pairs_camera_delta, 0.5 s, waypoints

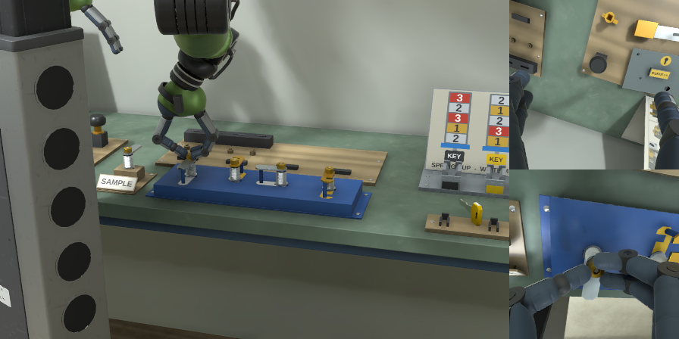R -124 -23 1467, 10 93 34, 99 -7 -10, 4, tips 0 -11 128, 12 8 130, -12 12 131. L -363 -252 1630, 16 93 33, -98 11 15, 126, tips 0 75 145, 12 -74 147, -12 -74 147. Base. Camera 552, -1 -94 -35

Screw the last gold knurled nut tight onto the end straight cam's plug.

R: position x=+1 y=+0 z=-1 rotation rx=+1.3 ry=+55.9 rz=+21.1 grip=-4 thumb thumb_x=+0 thumb_y=+3 thumb_z=-2 index index_x=+0 index_y=-2 index_z=+0 middle middle_x=+0 middle_y=-6 middle_z=-3 | L: position x=+0 y=+0 z=+0 | base forward=+0 left=+0 turn_left=+0.0
